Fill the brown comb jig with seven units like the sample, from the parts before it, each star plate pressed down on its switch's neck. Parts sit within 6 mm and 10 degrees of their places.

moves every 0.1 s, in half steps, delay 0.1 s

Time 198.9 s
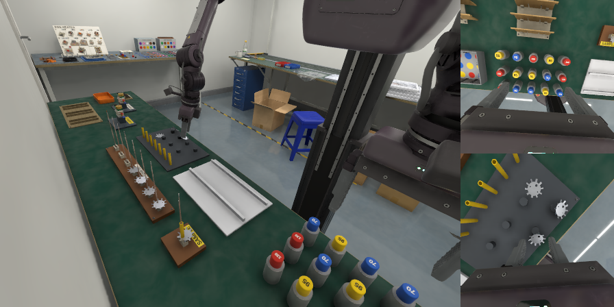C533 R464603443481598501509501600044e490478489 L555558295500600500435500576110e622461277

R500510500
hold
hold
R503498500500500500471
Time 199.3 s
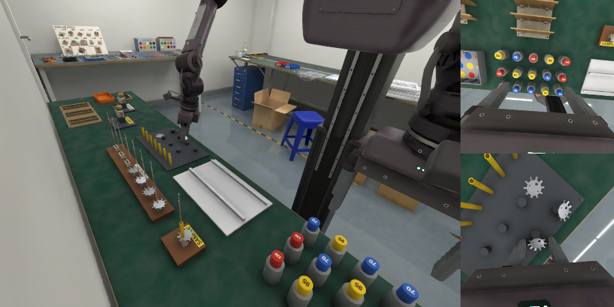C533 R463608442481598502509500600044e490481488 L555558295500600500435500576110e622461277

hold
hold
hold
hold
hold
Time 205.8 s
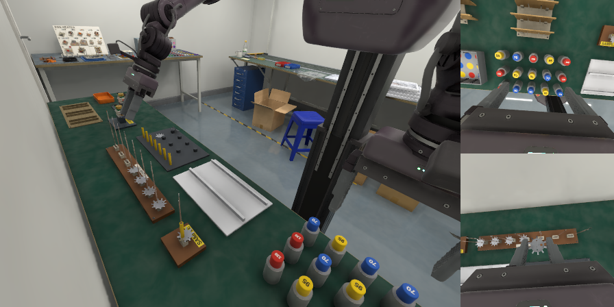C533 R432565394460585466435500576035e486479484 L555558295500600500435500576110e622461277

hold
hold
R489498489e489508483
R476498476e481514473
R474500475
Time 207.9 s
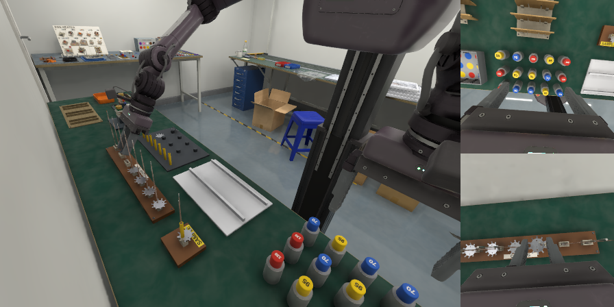C533 R426592389460585465435500576035e482494472 L555558295500600500435500576110e622461277

R504526501
R503514500
R501510501500500500510
R501506501500500500509
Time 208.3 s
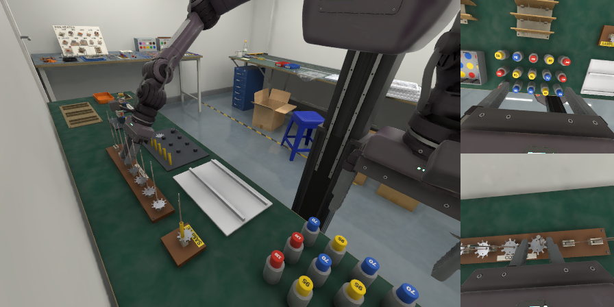C533 R426601389460585465435500576035e483497469 L555558295500600500435500576110e622461277

hold
hold
hold
hold
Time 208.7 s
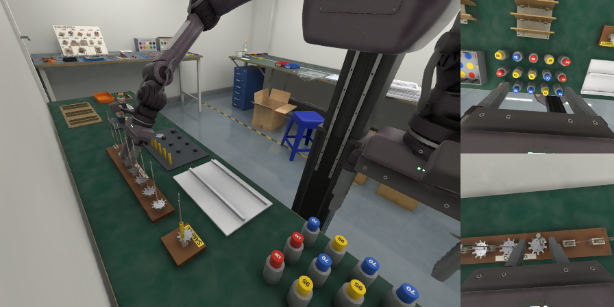C533 R426602389460585465435500576045e483498469 L555558295500600500435500576110e622461277

hold
hold
R510488507
R518476518
R527466541503506494500
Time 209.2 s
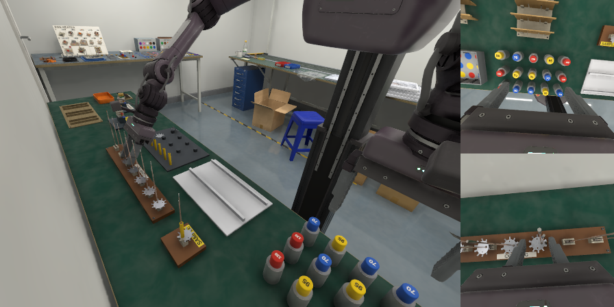C533 R427601390460585465435500576044e483497470 L555558295500600500435500576110e622461277

R530462558504510490500
R523466571506516483500
R516476578508520477500
R512482579508522474500
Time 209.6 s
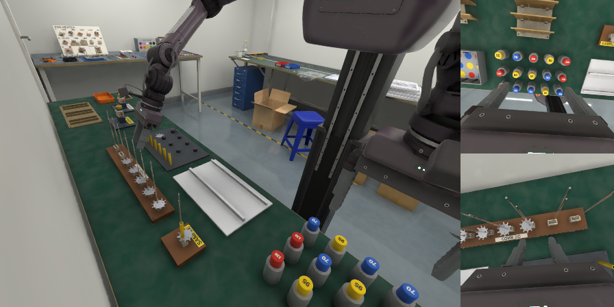C533 R432593404466590472442503582044e485489479 L556558295500600500435500576110e622461277

R510484581510524473500
R510490581511524474500
R512498582511524477500
R512508582511524477500
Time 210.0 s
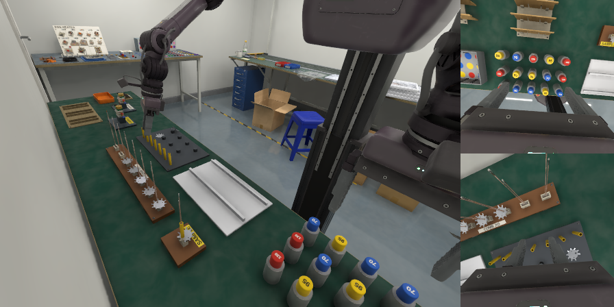C533 R434591422480597484459507591044e486482483 L555558295500600500435500576110e622461277

R510516581511524477500
R510524578513522479500
R512528571514522480500
R510522552511516486500
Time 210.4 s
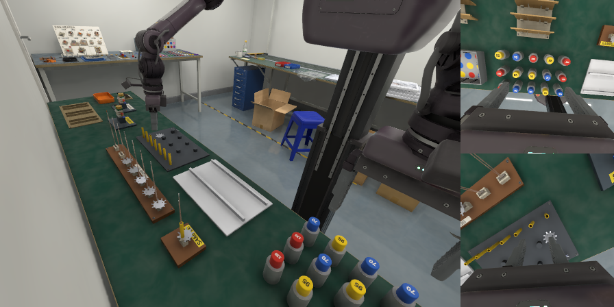C533 R436596440495600495477503597044e486482483 L555558295500600500435500576110e622461277

R506514534507510493500
R506506517
R504500504
R503498500500500500500
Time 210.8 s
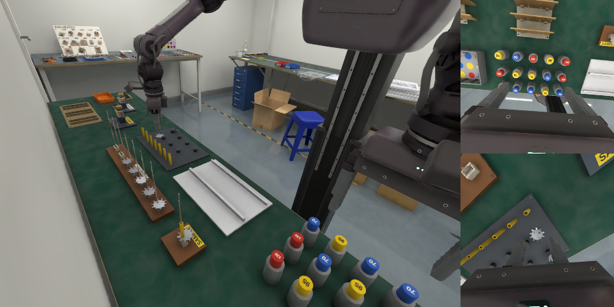C533 R437599446500600500484500599044e485485482 L555558295500600500435500576110e622461277

hold
hold
R501506499
R501516499
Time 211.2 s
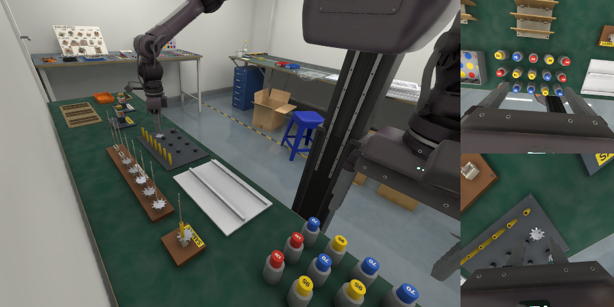C533 R437599446500600500484500599044e485485482 L555558295500600500435500576110e622461277

R503530500
R504540501
R504536501
R503522500
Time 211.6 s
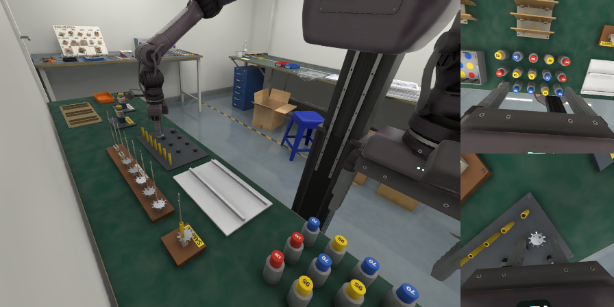C533 R437607446500600500484500599044e485489479 L555558295500600500435500576110e622461277

R501508499
hold
hold
R503498500500500500480
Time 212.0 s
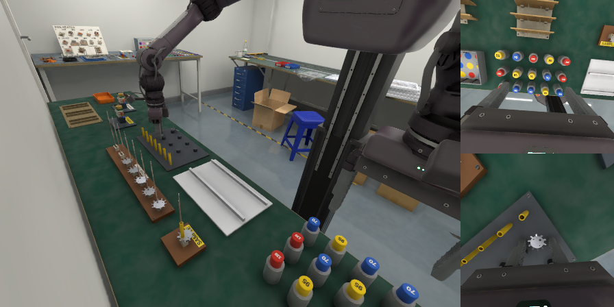C533 R437609446500600500484500599044e485491478 L555558295500600500435500576110e622461277

hold
hold
hold
hold
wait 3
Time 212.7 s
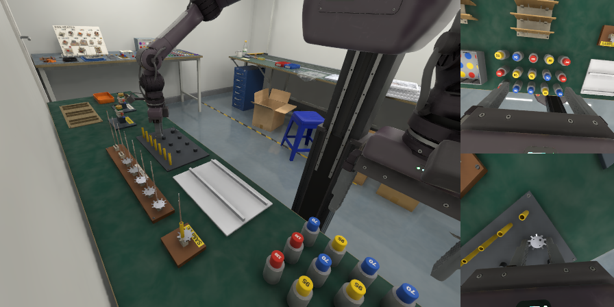C533 R437609446500600500484500599035e485491478 L555558295500600500435500576110e622461277

R503484500
R504470499
R511460489500504500500
R522460477500508500500
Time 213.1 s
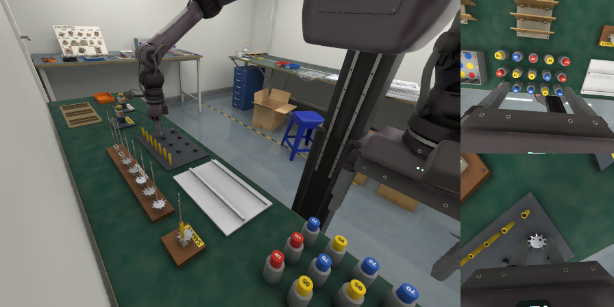C533 R437606445500600500484500599035e485489479 L555558295500600500435500576110e622461277

R528482472500512500500
R528510474500512500500
R520522483
R508522494500502500511
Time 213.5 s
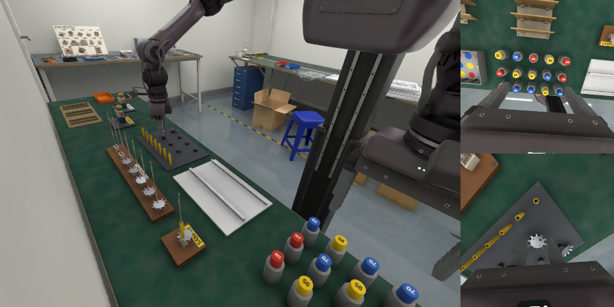C533 R442602440500600500492500600035e485487481 L556558295500600500435500576110e622461277

R501512501
hold
R503498500
hold
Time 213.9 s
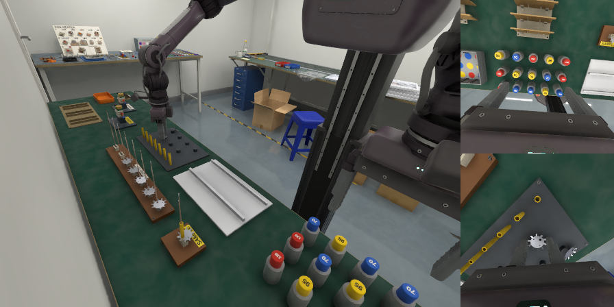C533 R443606439500600500493500600043e485489479 L555558295500600500435500576110e622461277

hold
hold
hold
R503498500499494504500
R503498500499490510500
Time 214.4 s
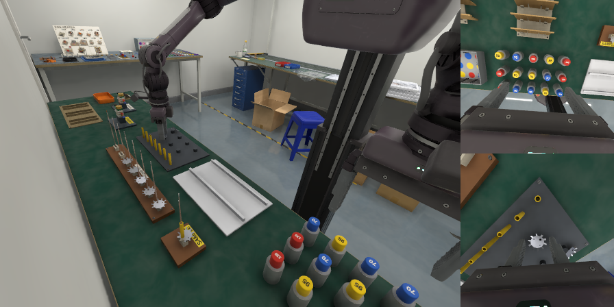C533 R443606439500600500492500600046e485489479 L555558295500600500435500576110e622461277

R503498500499482516500
R501498501496476521500
R503498500495472525500
R501498499495472525500
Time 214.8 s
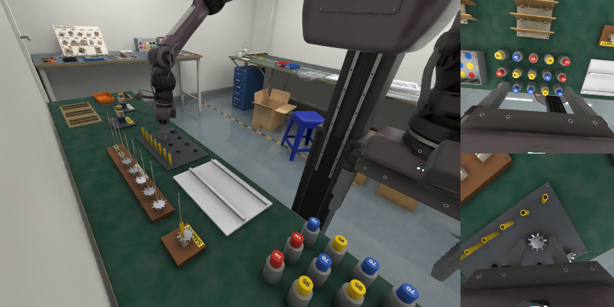C533 R443606439489599497479500598046e487486483 L555558295500600500435500576110e622461277

R500498500492472523500
R500498500490472524500
R501498499487472524500
R500498497486472523500
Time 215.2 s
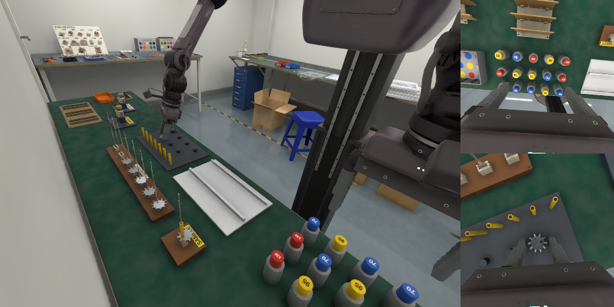C533 R442606439471594486456500590046e490481488 L555558295500600500435500576110e622461277

R499496499486472523500
R499496499487474521500
R499498499490480516500
R500498497493486510500
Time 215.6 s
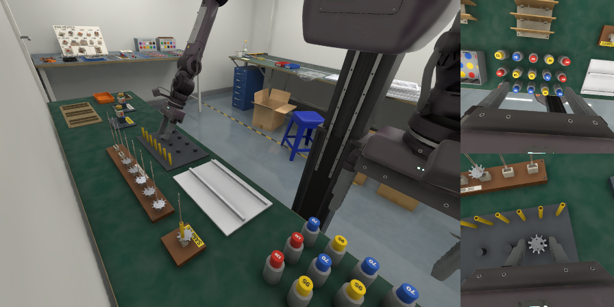C533 R442605439461587470439500579046e492479490 L555558295500600500435500576110e622461277

hold
hold
R503498500499500501500
R503498500499500501476
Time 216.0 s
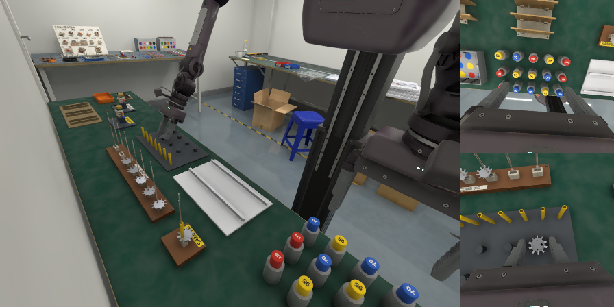C533 R442605438460585466435500576046e492479491 L555558295500600500435500576110e622461277

hold
hold
hold
hold
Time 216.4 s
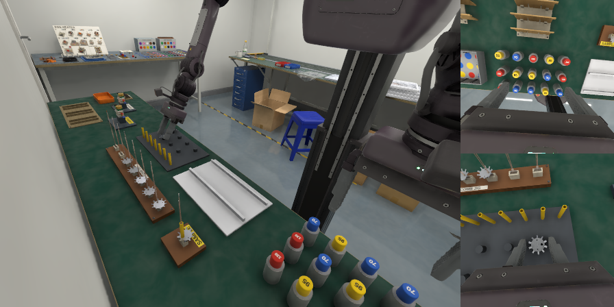C533 R442605439459585466435500576037e492479491 L555558295500600500435500576110e622461277

hold
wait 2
R501480499
R499458496
R489438477
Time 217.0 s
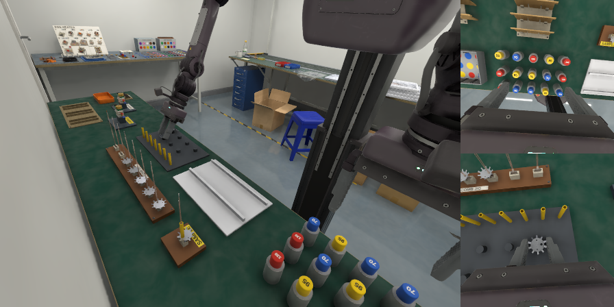C533 R442605438460585466435500576035e492478491 L555558295500600500435500576110e622461277

R477424455
R469418441
R466418435
R464424431
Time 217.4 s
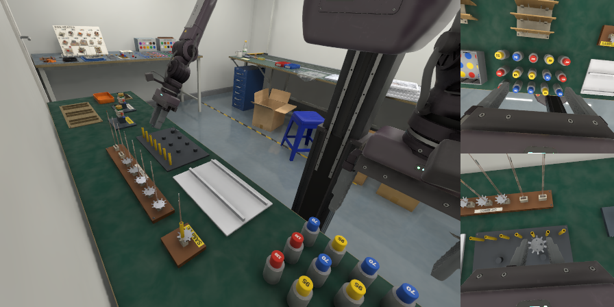C533 R436588430459585465435500576035e493470493 L555558295500600500435500576110e622461277

R460428430
R460432427
R461438428
R470454445
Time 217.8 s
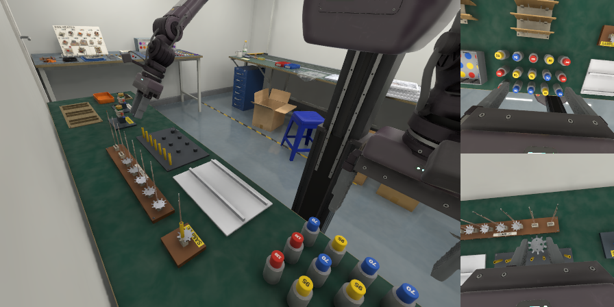C533 R428572414459585465435500576035e491471491 L555558295500600500435500576110e622461277

R481470465
R493484484
R501492496500500500500
R504498501
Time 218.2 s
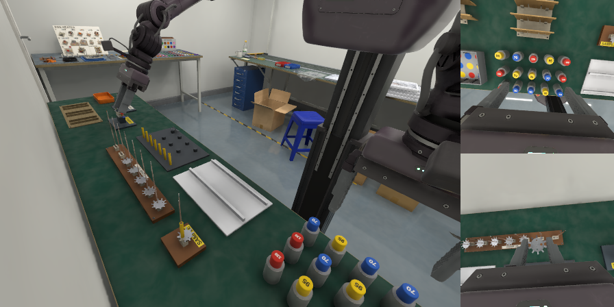C533 R422565405460585466435500576035e488475488 L555558295500600500435500576110e622461277

hold
R500500497
R490500490
R480500480e483516477
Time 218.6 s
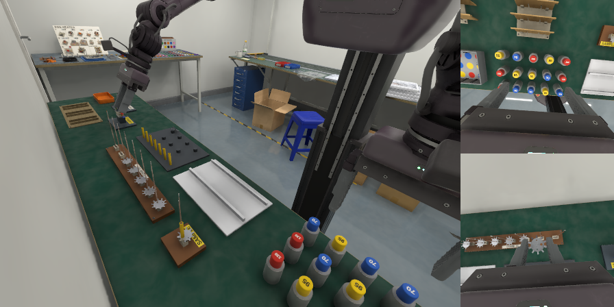C533 R422565405460585466435500576035e488476487 L555558295500600500435500576110e622461277

R479502479e481520473
R482502482
R493512493
R499514499
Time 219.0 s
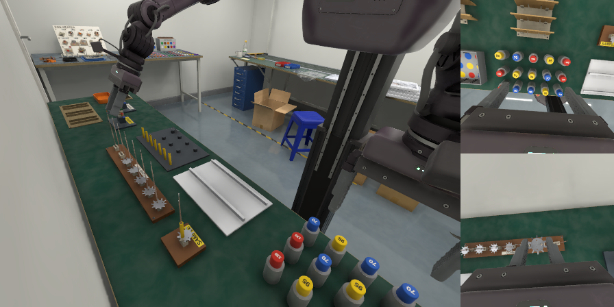C533 R418566401460585466435500576035e485479483 L555558295500600500435500576110e622461277

R503518503
R504520501
R501520501
R499520504
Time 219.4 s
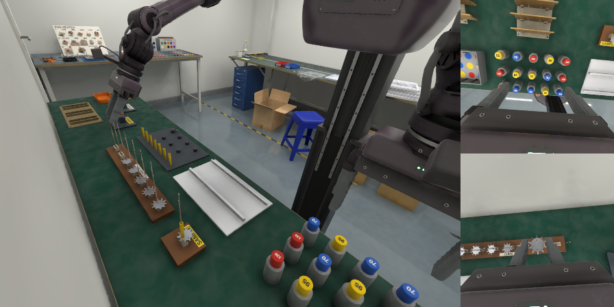C533 R417570401460585466435500576035e485481482 L555558295500600500435500576110e622461277

R500524503
R501530501
R503540500
R504552499
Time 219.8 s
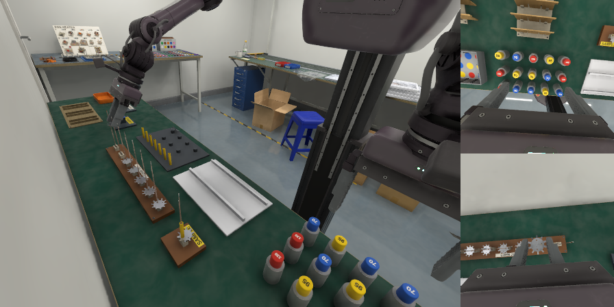C533 R417577401460585466435500576035e484484481 L555558295500600500435500576110e622461277

R504564499
R503568497
R503564500
R501554501
